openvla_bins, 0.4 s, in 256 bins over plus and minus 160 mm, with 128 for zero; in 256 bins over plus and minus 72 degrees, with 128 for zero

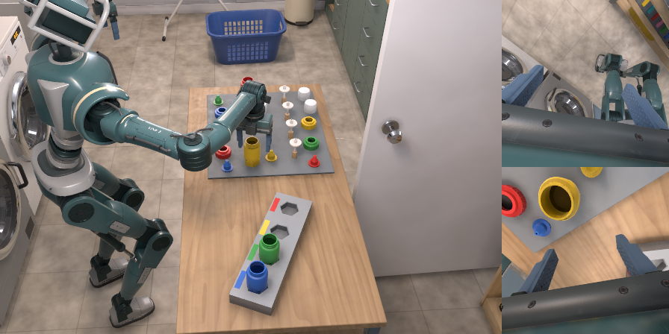R 11 -70 1658, 1 74 67, 97 16 -20, 82. L -542 -530 1960, 1 73 68, 55 57 -61, 110. Base. Camera 2017, 0 -73 -68

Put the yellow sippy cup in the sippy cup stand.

123 100 161 128 128 128 189 128 128 128 128 128 128 255 128 128 128
